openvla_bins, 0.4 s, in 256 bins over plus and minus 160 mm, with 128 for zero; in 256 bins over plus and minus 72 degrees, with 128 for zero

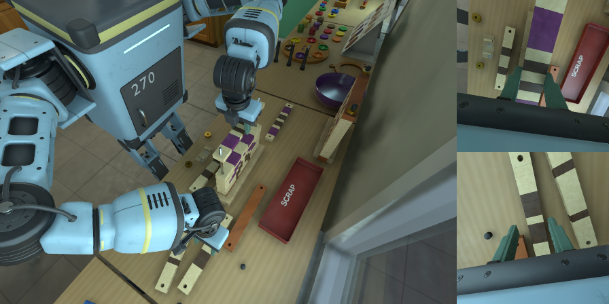R -67 273 608, -9 71 70, -85 -41 32, 48. L 38 -75 625, 12 42 90, 86 41 -31, 35. Base. Camera 733, -2 -58 -81

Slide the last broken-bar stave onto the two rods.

128 128 128 128 128 128 112 128 145 152 128 128 128 59 128 128 128
